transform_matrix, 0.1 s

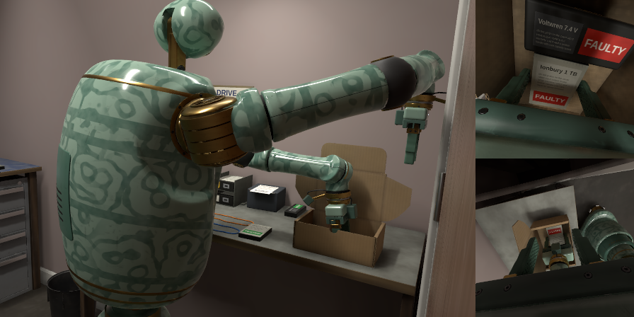R 622 -206 286, -1 1 -100, -83 -55 0, 54. L 562 -72 19, 11 -16 -98, 84 54 0, 76. Base. Camera -172 -810 410, 46 87 -16, 89 -46 5
right matrix: 0.555 -0.832 -0.010 0.622 -0.832 -0.555 0.013 -0.206 -0.016 0.001 -1.000 0.286; gripper: 0.054
left matrix: -0.534 0.839 0.106 0.562 0.823 0.545 -0.160 -0.072 -0.192 0.002 -0.981 0.019; gripper: 0.076
base: 0.000 0.000 0.000

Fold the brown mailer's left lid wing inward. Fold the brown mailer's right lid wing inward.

left matrix: -0.534 0.838 0.109 0.562 0.823 0.545 -0.159 -0.072 -0.192 0.005 -0.981 0.035
